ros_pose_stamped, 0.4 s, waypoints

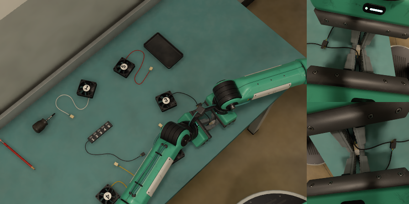R 526 86 13, -1 9 -100, 99 13 0, 9. L 522 114 16, 10 -70 -70, -99 -13 -1, 13. Base. Camera 143 454 1489, 34 -13 -93, -44 -90 -4
right_pose: {position: {x: 0.5262, y: 0.0856, z: 0.0133}, orientation: {x: -0.657, y: -0.752, z: -0.028, w: 0.033}}
right_gripper: {position: 0.0092}
left_pose: {position: {x: 0.5222, y: 0.1137, z: 0.0157}, orientation: {x: 0.693, y: -0.609, z: 0.294, w: 0.250}}
left_gripper: {position: 0.0130}
base: {forward: 0.0000, left: 0.0000, turn_left: 0.000}

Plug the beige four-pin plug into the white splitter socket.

right_pose: {position: {x: 0.5262, y: 0.0856, z: 0.0133}, orientation: {x: -0.654, y: -0.755, z: -0.030, w: 0.030}}
right_gripper: {position: 0.0000}
left_pose: {position: {x: 0.5215, y: 0.1183, z: 0.0168}, orientation: {x: 0.692, y: -0.607, z: 0.297, w: 0.253}}
left_gripper: {position: 0.0242}
base: {forward: 0.0001, left: 0.0001, turn_left: 0.000}
